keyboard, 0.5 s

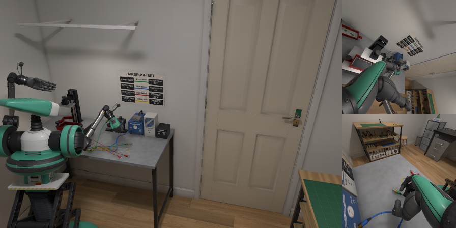R -382 990 1803, 42 87 27, 39 10 -92, 14, tips 17 26 106, 17 67 108, 6 44 74, -10 40 66, -22 39 59. L -824 548 1650, 96 15 -24, -15 -43 -89, 96, tips 15 12 123, 21 -106 124, 4 -106 125, -13 -107 122, -28 -104 102. Base. Camera 1097, 0 42 91, 100 0 0

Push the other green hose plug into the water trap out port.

R> d14 f73 s40 k3 e8 l4
